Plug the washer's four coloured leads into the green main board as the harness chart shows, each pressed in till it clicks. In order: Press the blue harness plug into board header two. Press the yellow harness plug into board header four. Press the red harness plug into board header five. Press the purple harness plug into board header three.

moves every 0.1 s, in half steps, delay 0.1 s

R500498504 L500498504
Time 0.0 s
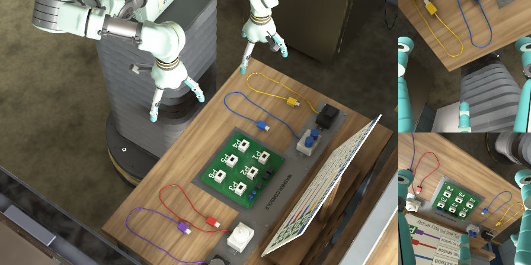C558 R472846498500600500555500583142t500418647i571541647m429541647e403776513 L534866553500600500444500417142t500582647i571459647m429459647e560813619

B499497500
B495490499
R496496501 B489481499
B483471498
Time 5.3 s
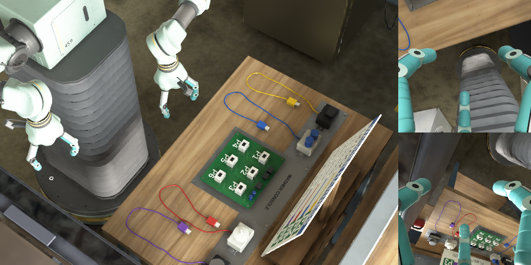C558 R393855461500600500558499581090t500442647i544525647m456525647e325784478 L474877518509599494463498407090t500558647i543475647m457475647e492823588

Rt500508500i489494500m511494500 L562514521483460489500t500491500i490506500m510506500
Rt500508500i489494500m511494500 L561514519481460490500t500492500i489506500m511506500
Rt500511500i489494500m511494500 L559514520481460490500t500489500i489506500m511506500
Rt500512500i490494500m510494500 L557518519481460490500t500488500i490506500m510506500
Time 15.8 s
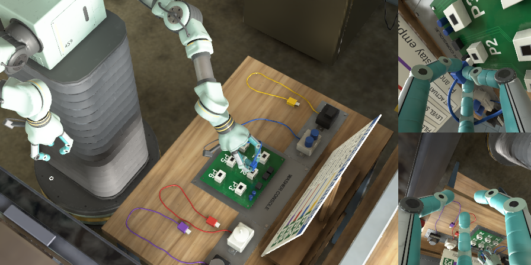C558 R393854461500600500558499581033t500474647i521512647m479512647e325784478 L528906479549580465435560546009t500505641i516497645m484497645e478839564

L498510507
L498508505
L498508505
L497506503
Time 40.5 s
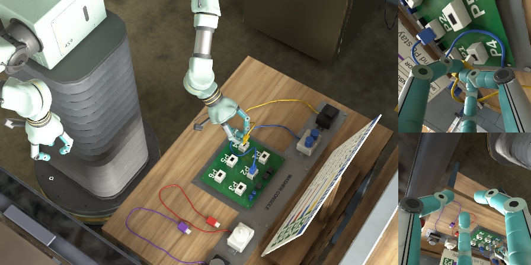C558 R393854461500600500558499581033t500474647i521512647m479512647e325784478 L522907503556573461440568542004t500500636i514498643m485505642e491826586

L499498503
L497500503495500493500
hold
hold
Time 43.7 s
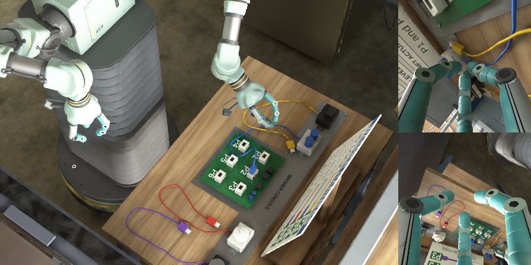C558 R416854476500600500558500582033t500475647i521512647m479512647e348784492 L545908518560569458444573539011t500513647i512494647m488494646e514827601

L503472507456458541500t500511500
L509474507450454547500
L516480507447450552500
L521486505448448554500i501499501m499499500
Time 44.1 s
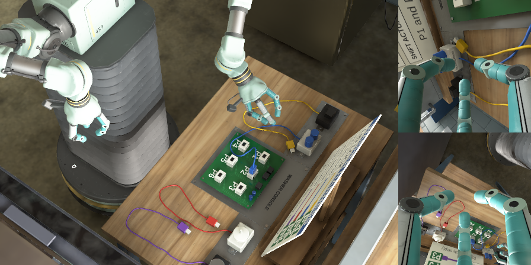C558 R416854476500600500558499582033t500475647i521512647m479512647e348784492 L546904518554571454423563507033t500525647i521488646m479488646e518829607

L523492504451446555500
L522496502451446557500
L520498503454444558500
L520500503455444560500
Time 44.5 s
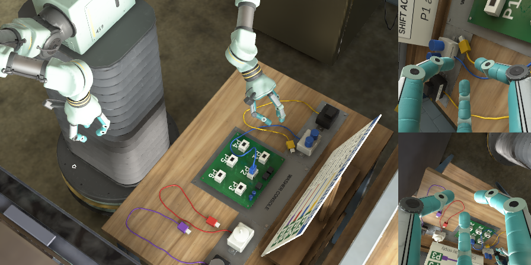C558 R416854476500600500558499582033t500475647i521512647m479512647e348784492 L549903518545573449411531465034t500525647i522487647m479488646e522838615

L520500503457444561500
L520502501460444563500
L520504501462444564500
L519506499465442565500
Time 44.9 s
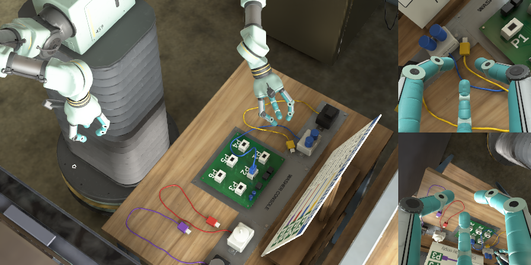C558 R416854476500600500558499582033t500475647i521512647m479512647e348784492 L552903518537575445422493438034t500525647i522487647m479488646e524846620

L519508499467442564500
L519508499469442563500
L519510499471444565500
L518510497472444567500
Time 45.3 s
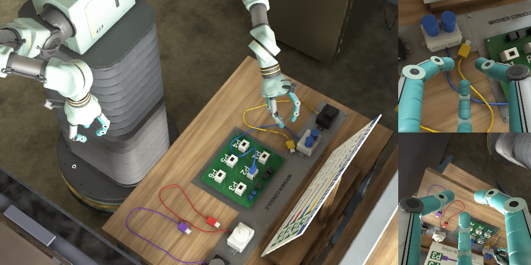C558 R416854476500600500558499582033t500475647i521512647m479512647e348784492 L555905517528576441457455422034t500525647i522487647m479488646e524854621

L518514495476446565500
L517516494480450559500
L513520491487464544500
L511522489490478525500
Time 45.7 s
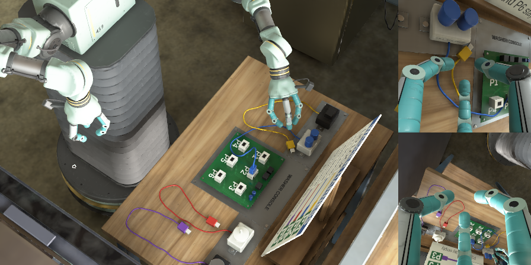C558 R416854476500600500558500582033t500475647i521512647m479512647e348784492 L559908516517576437508435424034t500525647i522487647m479488646e523860619

hold
L502508499
L499498503500500500500
hold
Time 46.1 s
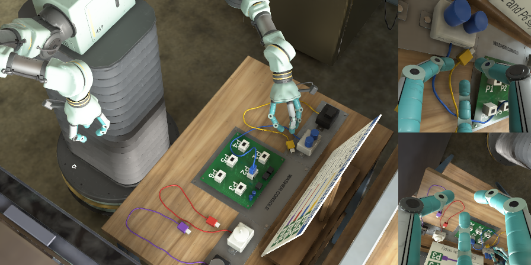C558 R416854476500600500558499582033t500475647i521512647m479512647e348784492 L560911514516575436518434427034t500525647i522487647m479488646e522863617

hold
L501506491495500498500
L503514480490500497500
L503524469486502497500
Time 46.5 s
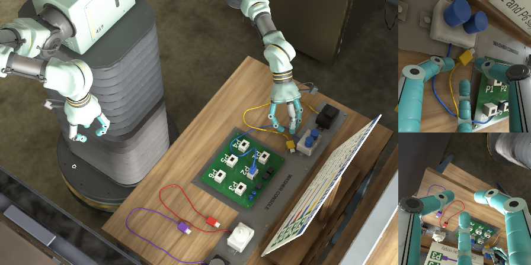C558 R416854476500600500558500582033t500475647i521512647m479512647e348784492 L560911513516575435518433428034t500525647i522487647m479488646e522864616

L502526467485502495500
L502528467488502496500
L503526473492500497500
L503520480
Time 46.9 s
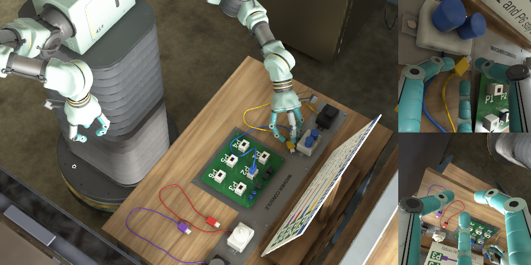C558 R416854476500600500558500582033t500475647i521512647m479512647e348784492 L561916507516569430516428432034t500525647i522487647m479488646e519869612

L501514487
L500508494
hold
L497504499i501501500
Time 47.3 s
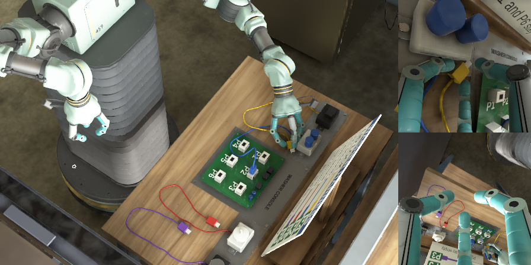C558 R416854476500600500558500582033t500475647i521512647m479512647e348784492 L562918505517569429516427433034t500525647i521487646m479488646e517871608

hold
hold
L495504498t500495500i499502501m503502500
L494504496498502501500t500488500i492505501m510506500
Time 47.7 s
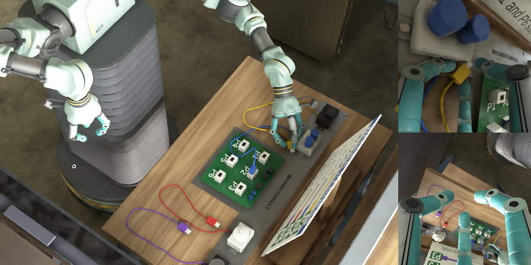C558 R416854476500600500558500582033t500475647i521512647m479512647e348784492 L562919505518569430516427433033t500525647i520488646m479488646e517871608

L494506496
L493506494t500494497i492505496m508505496
Lt500486492i479512488m521511488
Lt500479488i469517480m531516479
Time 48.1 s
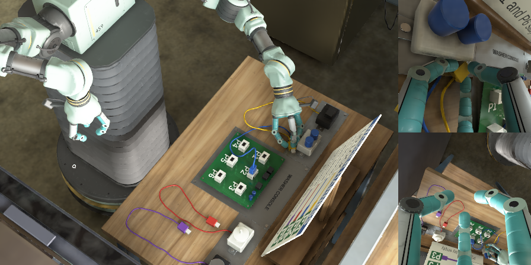C558 R416854476500600500558500582033t500475647i521512647m479512647e348784492 L562919505518569429516427433018t500513645i517492646m483493647e516871608

Lt500481489i468516479m532515478
Lt500488493
hold
hold
L490500497t500493496i472512483m528511483
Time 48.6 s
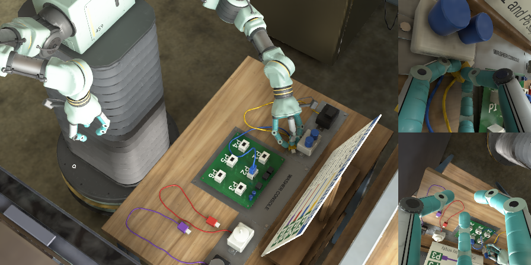C558 R416854476500600500558500582033t500475647i521512647m479512647e348784492 L562920505518569429516427433008t500502640i516495646m484496646e516871607

L487498499498500501500t500495497i475511486m525510485
L482496503498494501500t500496498i477509487m523508487
L474496506498486501500t500497499i478508489m522507489
L469496510501474502500t500498499i479507489m521507489
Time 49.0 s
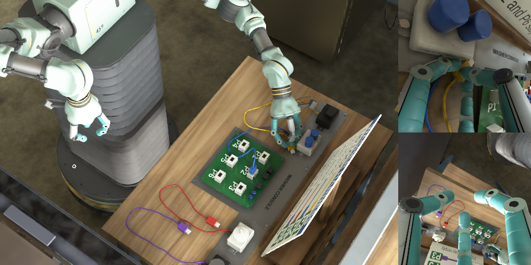C558 R416854476500600500558500582033t500475647i521512647m479512647e348784492 L561920505519568430517427434009t500503641i516496646m484496646e517872609

L468496517501464502500t500499500i482505492m518505492
L468496517500458500500t500501501i485503494m515503493
L470498518500456500500
L473500513498456501500
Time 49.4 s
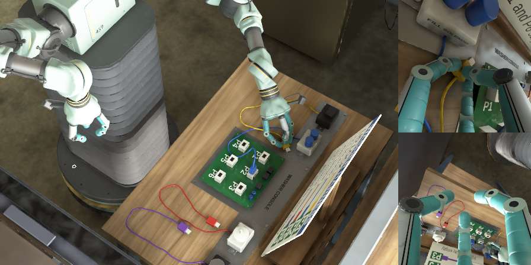C558 R416854476500600500558499582033t500475647i521512647m479512647e348784492 L556920507533569435530427438010t500504642i517496647m484496647e519872613

R499498503 L478502510498460501500t500501501i485503494m515503494
L483502506498470501500m514503494
L490500506500482500500
Li486503494
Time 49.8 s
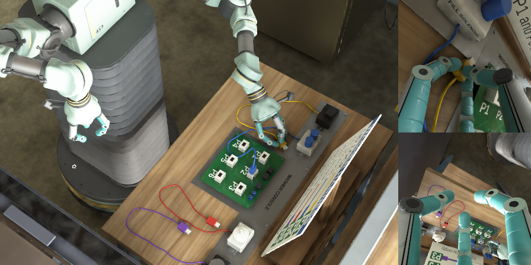C558 R416854476500600500558499582033t500475647i521512647m479512647e348784492 L553920508546568443543427447010t500505642i517496647m484496647e518873612

L498498505500496500500
hold
Li487502494m514502494
hold
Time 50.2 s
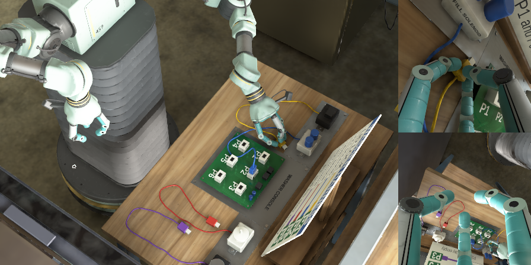C558 R416854476500600500558500582033t500475647i521512647m479512647e348784492 L553920509547568444544427448010t500505643i517496647m484496647e518873612

Li490502496m510502496
Li497501499m503501499
L499496503t500501500i501500500m499500500
Lt500502500i502499500m498499500
Lt500504500i502498499m498498499
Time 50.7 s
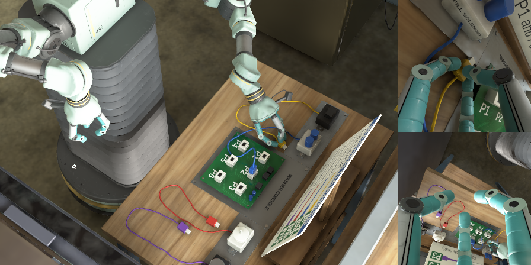C558 R416854476500600500558499582033t500475647i521512647m479512647e348784492 L553920509547568444545427448012t500505643i518496647m482496647e518873612

Lt500505501i503498500m497498500
Lt500514503i506494500m494494500
Lt500514503i503494500m497494500
Lt500511503i501495500
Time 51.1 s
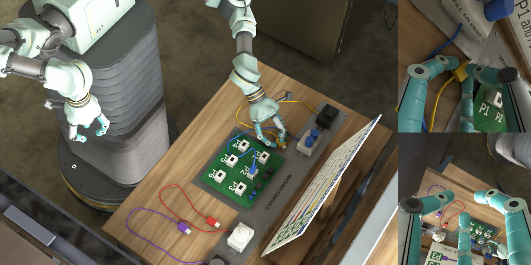C558 R416854476500600500558499582033t500475647i521512647m479512647e348784492 L553920509547568444545427448022t500513644i521493647m479493647e518873612

Lt500506501m500497500
Li499497500m501497500
Li499496500m501497500
L500498504m500496500
